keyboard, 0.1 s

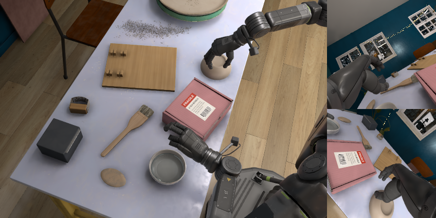R 250 965 851, 0 100 -1, -100 0 2, 40, tips 15 19 125, 24 74 126, 6 75 125, -10 40 66, -21 39 60. L 67 970 541, -64 57 51, 50 82 -29, 45, tips 15 -17 124, 24 -76 126, 6 -77 126, -10 -40 66, -21 -39 59. Base. Camera 1114, 3 83 55, 100 -4 0

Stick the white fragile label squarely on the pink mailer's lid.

R> w1 L> a1 r1 s1
